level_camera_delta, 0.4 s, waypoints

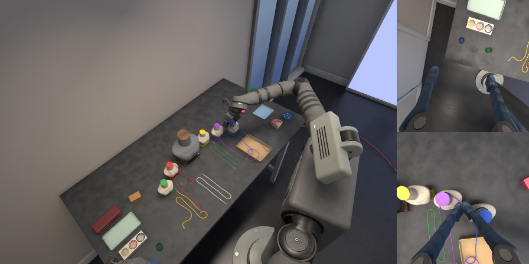R 101 1050 982, -27 93 26, 70 0 72, 0. L -259 931 138, -14 98 11, 62 0 79, 124. Camera 1999, -5 75 66, 100 7 0

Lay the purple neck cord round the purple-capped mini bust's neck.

R620523375470500468500 L500500500500500500500
